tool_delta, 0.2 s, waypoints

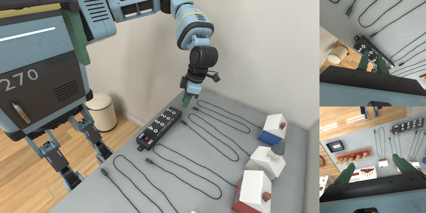R -155 106 184, 0 100 0, 61 0 79, 110. L 115 428 503, -16 99 4, -10 3 -99, 24. Base. Camera 1390, 1 67 74, 100 -2 0

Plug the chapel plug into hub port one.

R500500500 L510496519504499531500
